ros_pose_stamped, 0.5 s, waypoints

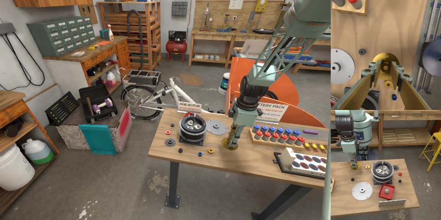R 712 98 98, 0 0 -100, -99 -16 0, 29. Base. Camera 61 241 732, 74 29 -60, 36 -93 0
pose: {position: {x: 0.7125, y: 0.0983, z: 0.0980}, orientation: {x: -0.761, y: 0.649, z: -0.001, w: 0.001}}
gripper: {position: 0.0289}
base: {forward: 0.0000, left: 0.0000, turn_left: 0.000}

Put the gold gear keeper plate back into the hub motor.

pose: {position: {x: 0.7449, y: 0.2441, z: 0.2266}, orientation: {x: -0.761, y: 0.649, z: 0.000, w: -0.001}}
gripper: {position: 0.0000}
base: {forward: 0.0000, left: 0.0001, turn_left: 0.000}
